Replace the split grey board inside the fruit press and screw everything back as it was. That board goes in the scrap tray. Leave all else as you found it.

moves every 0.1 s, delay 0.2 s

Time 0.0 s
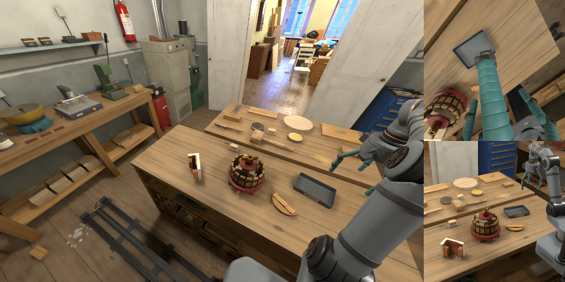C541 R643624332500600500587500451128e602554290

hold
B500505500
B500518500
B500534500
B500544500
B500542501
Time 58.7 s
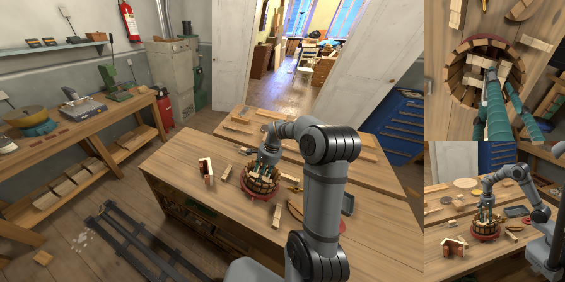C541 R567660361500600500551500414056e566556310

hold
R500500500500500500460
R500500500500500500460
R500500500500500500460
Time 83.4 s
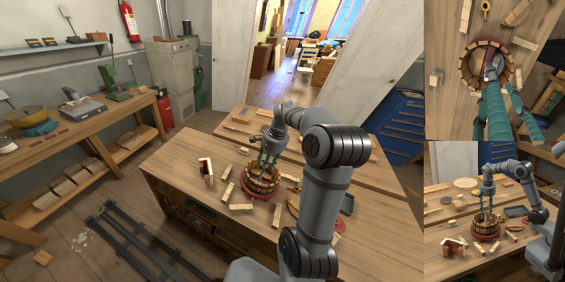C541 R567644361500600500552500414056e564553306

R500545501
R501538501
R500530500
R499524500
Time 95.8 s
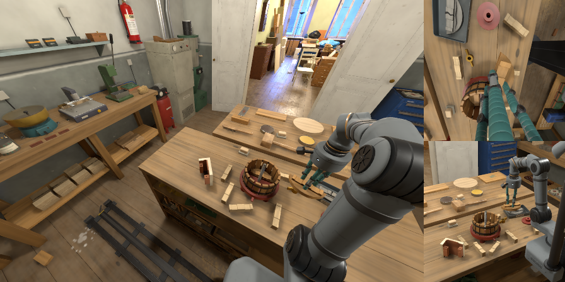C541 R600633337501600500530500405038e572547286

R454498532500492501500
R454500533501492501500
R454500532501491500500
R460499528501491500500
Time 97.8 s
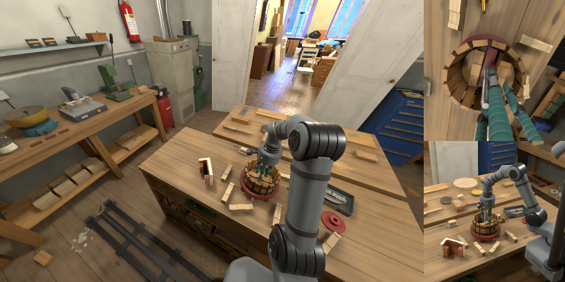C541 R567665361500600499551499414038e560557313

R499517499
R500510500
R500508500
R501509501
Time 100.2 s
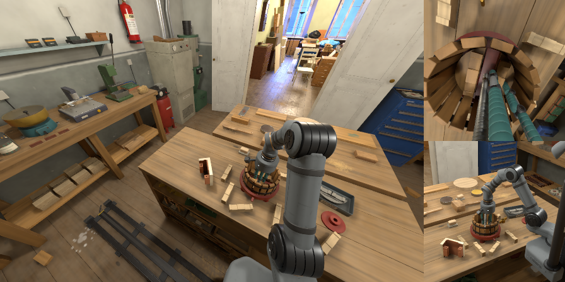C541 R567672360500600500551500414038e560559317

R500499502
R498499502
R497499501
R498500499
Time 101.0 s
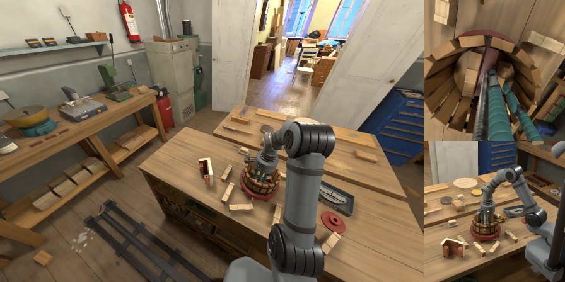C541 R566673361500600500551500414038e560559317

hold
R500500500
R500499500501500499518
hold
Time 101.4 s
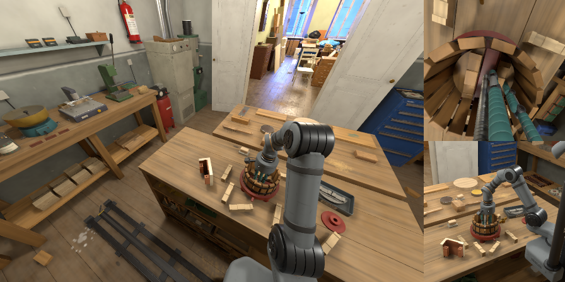C541 R567674360500600500551500414038e561560318

R500499500500500500500
hold
hold
hold
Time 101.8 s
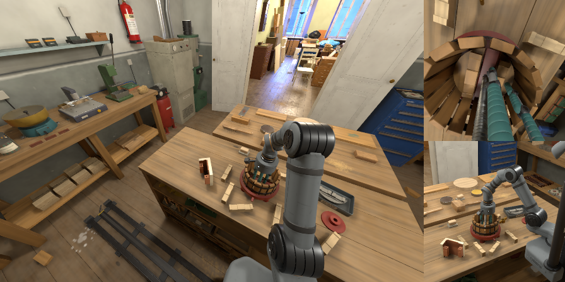C541 R567674360500600500551500414056e560559317

R500498500
R500486500
R500471500
R500458499
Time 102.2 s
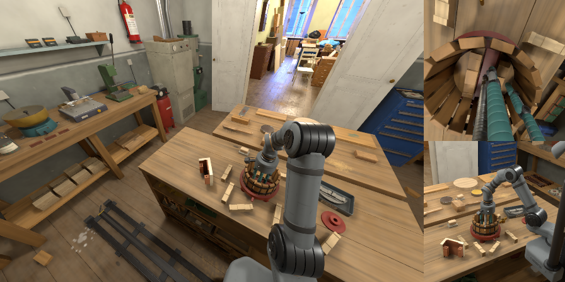C541 R567671360500600500551500414056e560559316

R500451499
R500448500
R500448500499498500500
R501449498499494500500
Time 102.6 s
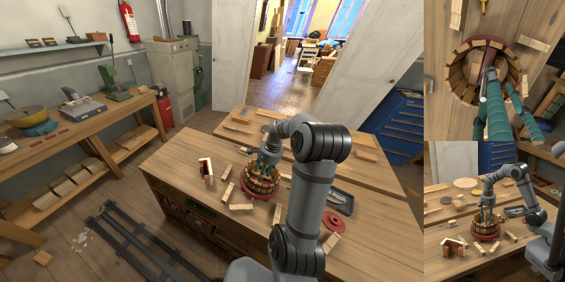C541 R567654360500600501551501414056e560554309

R505453493499490500500
R518469480499489500500
R530487468499488500500
R536497462499488500500
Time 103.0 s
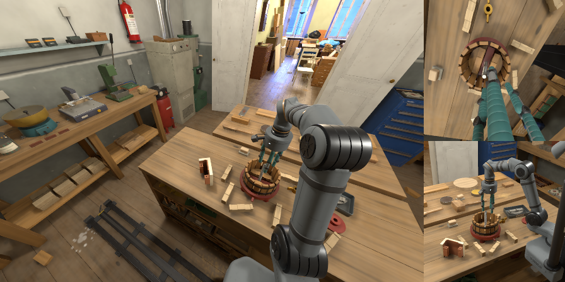C541 R569633358500600501560500420056e560550301

R537499461499489500500
R536500461499489500500
R536501461499488500500
R536501461499488500500
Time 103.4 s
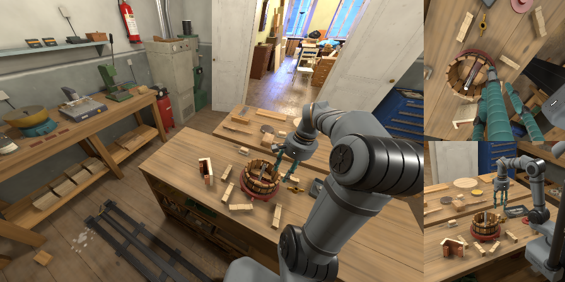C541 R583631342500600501572500431056e566547288

R536500461499489500500
R536500461499489499500
R536500460499489499500
R536501461499489499500
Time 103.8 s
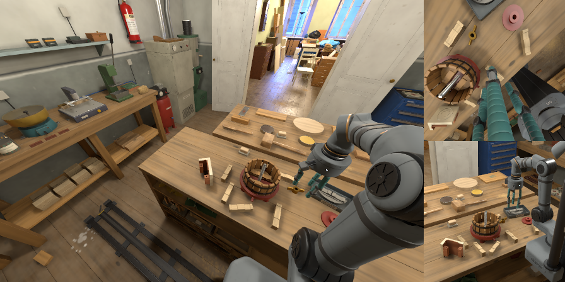C541 R600632323500600501585501447056e573545272

R535503462499488500500
R535508462499488500500
R534514463499489499500
R530525468499489499500
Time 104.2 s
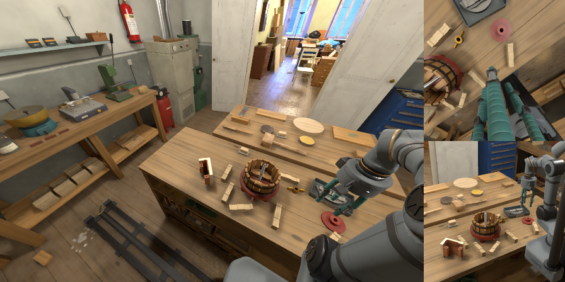C541 R615633306500600501593501462056e578545262

R525535473499488499500
R518543482499488499500
R512548488499489499500
R506550495500489499500
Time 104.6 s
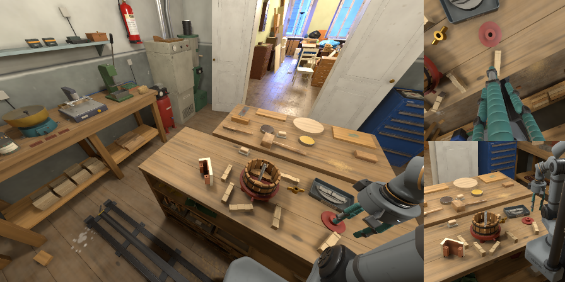C541 R626647295500600500598500479056e586545261

R502550499500489500500
R500545500500488500500
R500536501500489499500
R500520501501493499500
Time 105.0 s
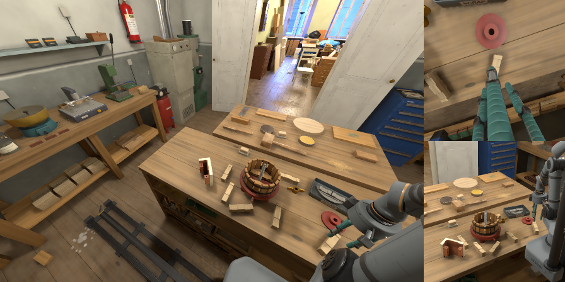C541 R628668292499600499600501496056e599548270

R499506501
hold
hold
R499507502
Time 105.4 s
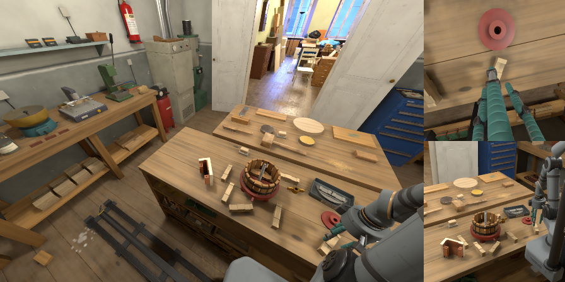C541 R628673293500600500600500502056e603549273

R498514502
R498517501
R500517500
R500517499
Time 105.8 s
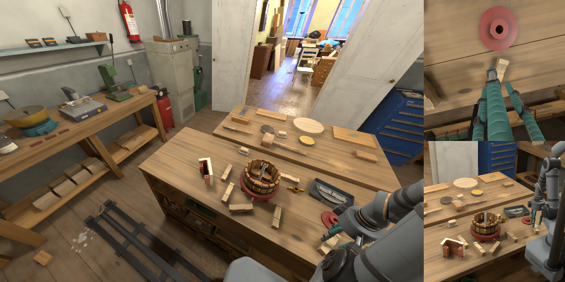C541 R627678293500600500600500502056e606551277

R501515499
R501509500
R500503500
hold
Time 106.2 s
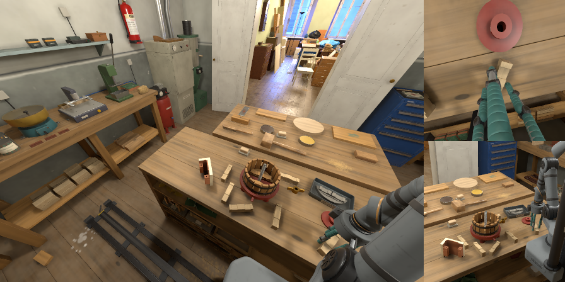C541 R627684293500600500600500502056e611555281

R500500500500500499460
R500500500500500500460
R500500500500500500460
R500500500500500500460
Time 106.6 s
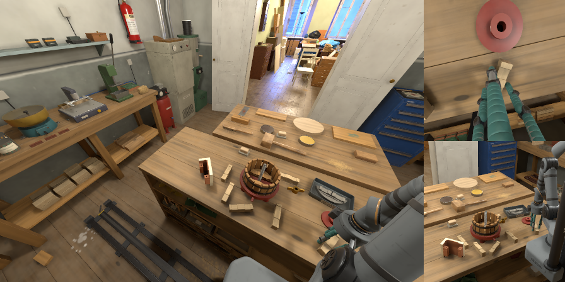C541 R627684293501600500600499502054e611555281

R500500500500500500460
R500500500500500500490
R500500500500500500490
R500500500500500500490
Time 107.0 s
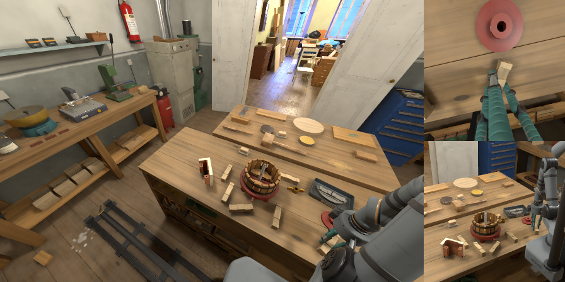C541 R627684293500600500600500502039e611555281

hold
hold
hold
hold
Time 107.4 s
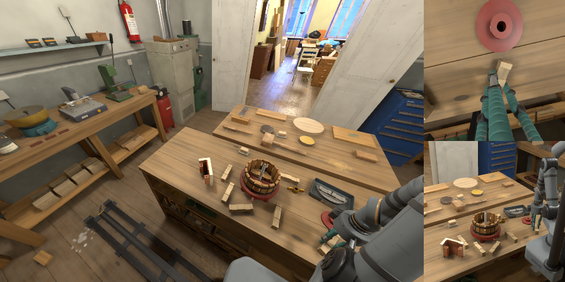C541 R627684293500600500600500502038e611555281

R500485500
R500469500
R499456499500498500500
R499450499500496500500
R499447501499494500500
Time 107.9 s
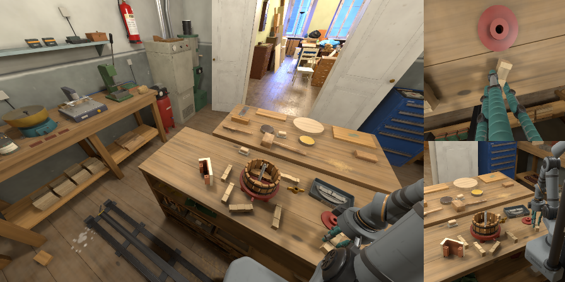C541 R627673293501600501600499503038e602549273

R499447502499493501500
R495448506499493501500
R491450511500494501500
R485456520500494500500
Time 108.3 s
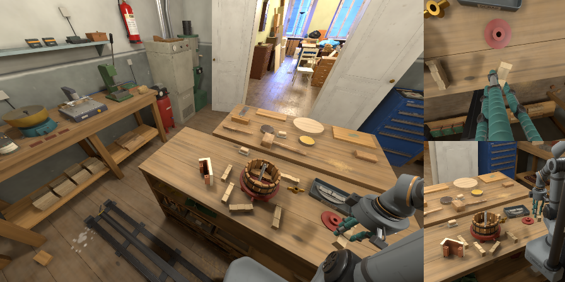C541 R626650294500600500599500512038e588545261

R479463528500493500500
R474473536499493500500
R470483540499493501500
R468492543500493501500
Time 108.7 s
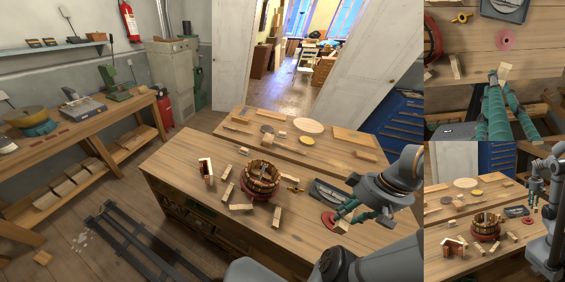C541 R618634305501600500598499521038e582545260

R468497543501493500500
R468499543501493500500
R468500543501493500500
R468500543501493500500
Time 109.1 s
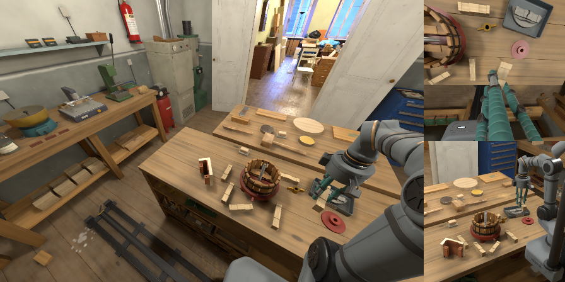C541 R605632323501600499595500531038e580545272

R468500543501493500500
R469499542501494501500
R469500542501494501500
R469500543501493500500
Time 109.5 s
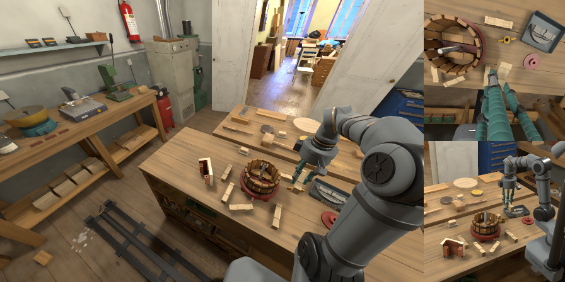C541 R591632342500600499592500540038e577547286

R469500542501493500500
R472500537501493500500
R479500529501494500500
R488499516
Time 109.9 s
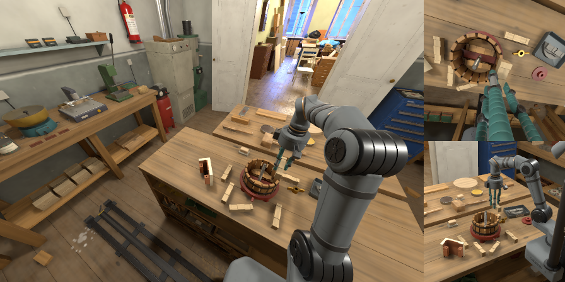C541 R579632359500600499587500549038e571552302

R497499505501499500500
hold
hold
hold
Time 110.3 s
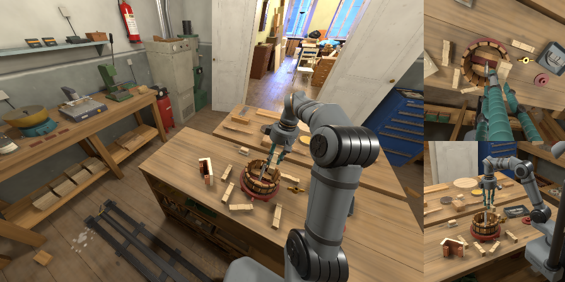C541 R576632364501600500585500552038e570554305

hold
R500514500500499500500
R500530500
R500542500
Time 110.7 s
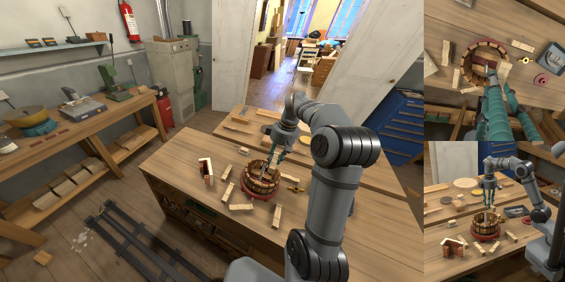C541 R576634364501600500585499552038e570554306

R500548500
R499550500
R500549500
R500539500
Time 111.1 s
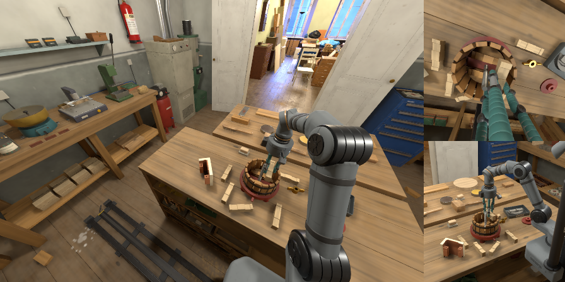C541 R576654364501600500585500553038e571557310

R500528500
R500519500
R500513500
R500507500
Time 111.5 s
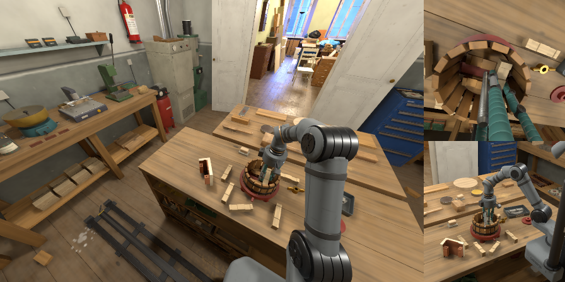C541 R576668364500600500585500553038e571560315

R500506500
hold
hold
R500500500
R500495500
